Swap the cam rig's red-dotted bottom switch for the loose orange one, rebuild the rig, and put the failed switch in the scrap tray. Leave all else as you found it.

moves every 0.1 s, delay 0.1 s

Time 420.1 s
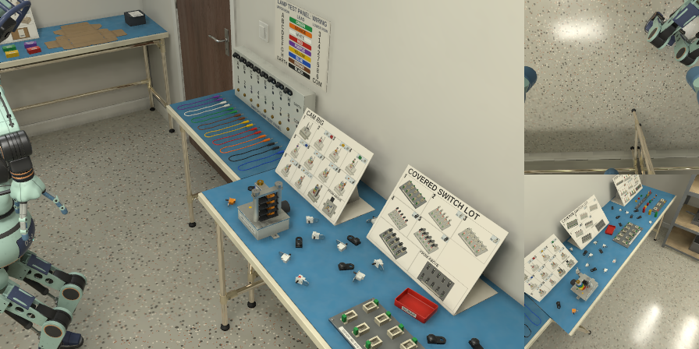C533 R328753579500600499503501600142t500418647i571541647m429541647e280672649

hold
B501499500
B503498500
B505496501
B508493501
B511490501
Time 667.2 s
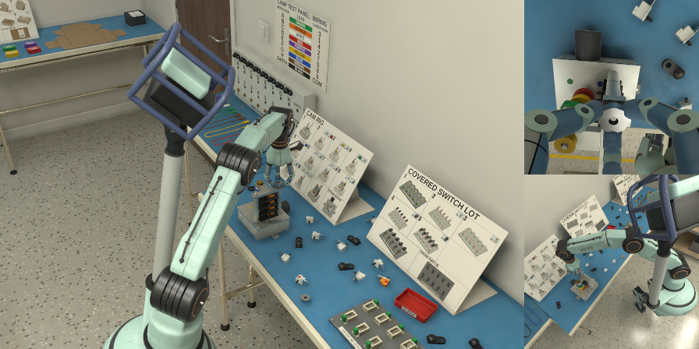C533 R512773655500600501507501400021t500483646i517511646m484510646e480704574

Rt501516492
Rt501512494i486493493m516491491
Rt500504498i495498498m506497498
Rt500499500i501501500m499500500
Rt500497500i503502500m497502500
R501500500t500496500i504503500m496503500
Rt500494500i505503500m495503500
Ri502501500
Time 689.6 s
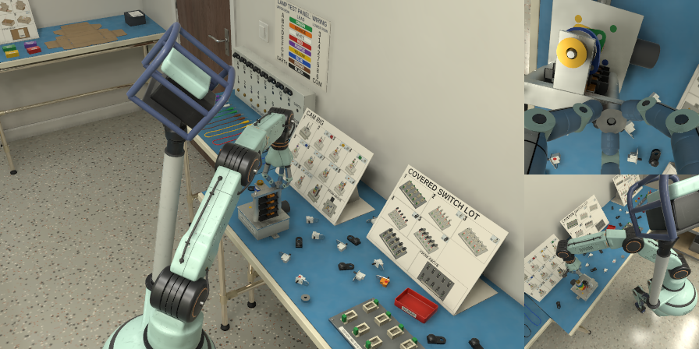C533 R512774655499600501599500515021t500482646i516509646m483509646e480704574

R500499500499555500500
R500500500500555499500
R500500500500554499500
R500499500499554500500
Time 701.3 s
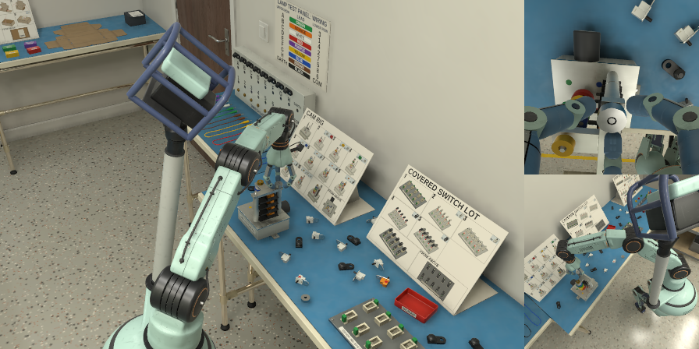C533 R513774655500600501507501400035t500475646i522512646m479514646e480704574

hold
hold
hold
hold
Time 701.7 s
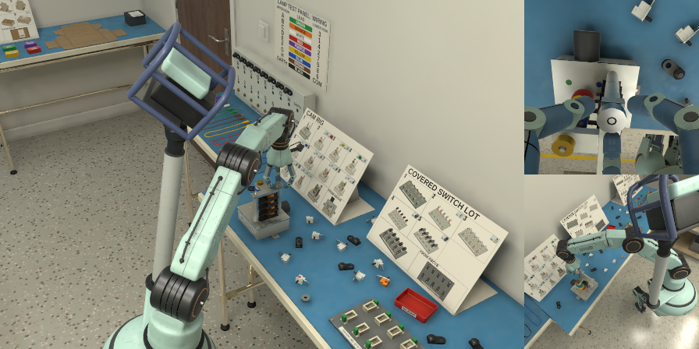C533 R513774655500600501507501400036t500474646i523512646m478513646e480704574

R500484500
R501472496500498500500
R504479480500488500500
R507496463500478500500
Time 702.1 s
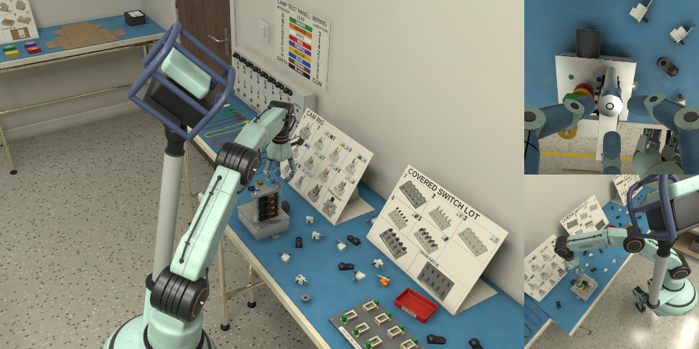C533 R513766653500600501511501401036t500474646i523512646m478513646e480703573

R509507453500472500500
R510513449500470500500
R510516449500469500500
R510518450500469500500
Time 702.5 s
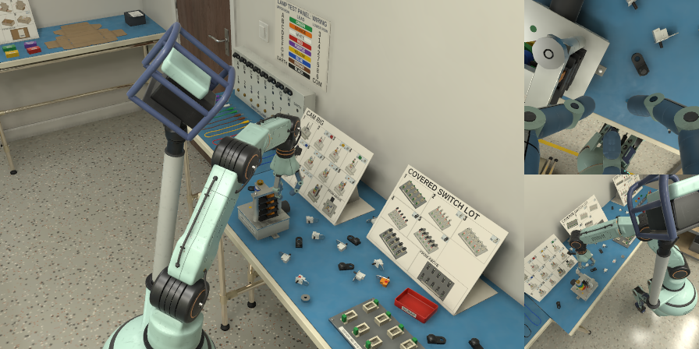C533 R517770632500600501552501414036t500474646i523512646m478513646e480690558

R509520450500469500500
R509522450500468500500
R509524451500468500500
R509525452500468500500
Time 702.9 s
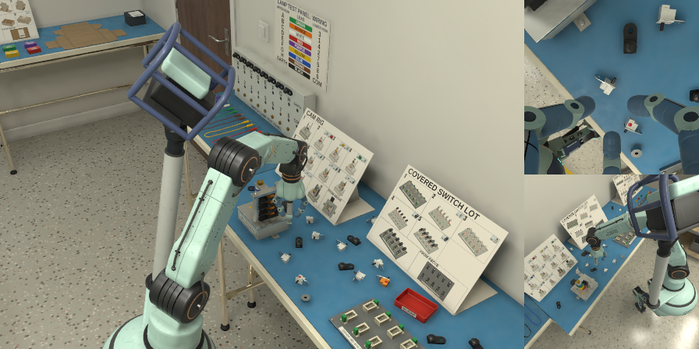C533 R521780611500600501585501448036t500474646i523512646m478513646e480682544

R509526452500468500500
R509526453499468500500
R510526453499468500500
R509526453500468500500
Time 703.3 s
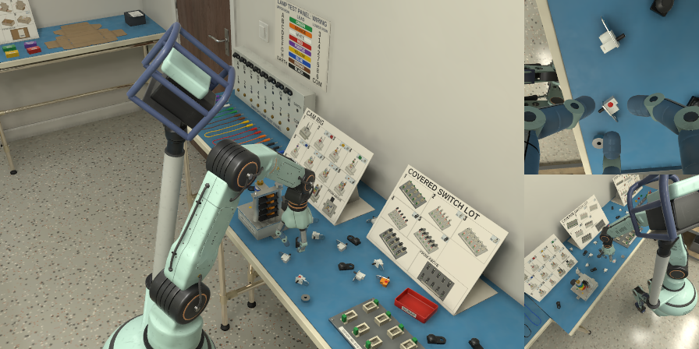C533 R525791590500600501600501494036t500474646i523512646m478513646e480679535

R509526453500468499500
R509526453500468499500
R509526454500468500500
R508524456500470500500
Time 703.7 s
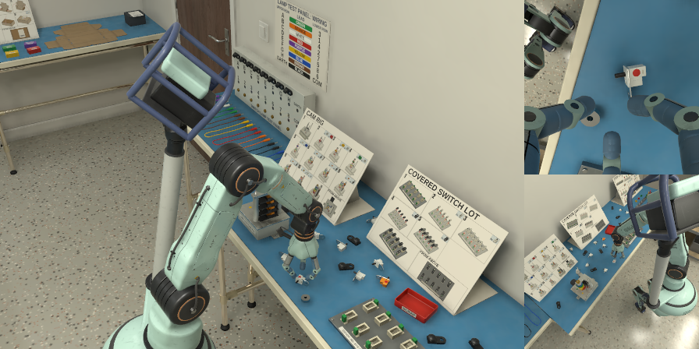C533 R529803569500600501591500540036t500474646i523512646m478513646e482679529

R505515472499481499500
hold
R500501500499499500500
hold
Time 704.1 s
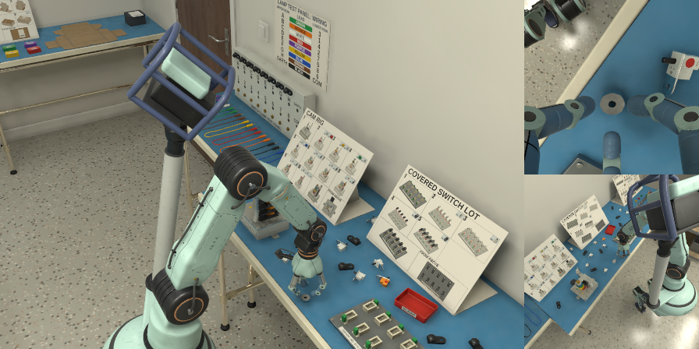C533 R531808559500600501580500560036t500474646i523512646m478513646e485679527

R500500500
hold
hold
hold
